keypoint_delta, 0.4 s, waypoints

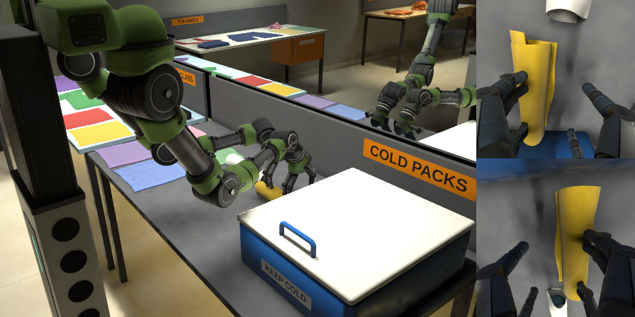R 192 773 1351, 3 100 2, -81 4 -58, 85, tips 0 -52 145, 12 51 146, -12 50 147. L 130 773 1450, 2 100 2, 81 -3 58, 85, tips 0 51 145, 12 -50 146, -12 -51 146. Base. Camera 1644, -2 42 91, 100 4 0

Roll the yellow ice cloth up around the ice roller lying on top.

R501504501504499503497500497t500500500i500500500m500501500 L501503502496500497504501502t500499501i500500501m500501500 B500500500
